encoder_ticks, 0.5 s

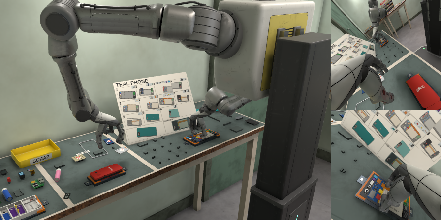R joints 23 43 -82 119 -1 -79 93, 403 -134 21, -15 1 -99, 99 -4 -15, 12, tips 16 30 122, 18 68 121, 7 47 80, -11 44 71. L joints 83 63 -146 102 25 24 23, 475 311 97, 0 0 -100, 3 100 0, 63, tips 12 -11 134, 25 -91 135, 6 -90 135, -11 -43 72. Torso joints 899. Base. Camera -518 901 697, 69 -62 -37, -66 -75 2
2311,2535,1117,3406,2036,1147,3108,12,16,30,122,18,68,121,7,47,80,-11,44,71,2988,2770,387,3209,2332,2319,2305,63,12,-11,134,25,-91,135,6,-90,135,-11,-43,72,899,0,0,2048

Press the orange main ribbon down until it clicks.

2308,2531,1112,3391,2043,1156,3106,19,16,30,122,15,84,129,7,47,81,-11,44,71,2991,2769,386,3209,2332,2320,2307,64,12,-11,134,25,-91,135,6,-91,135,-11,-43,72,898,0,0,2048
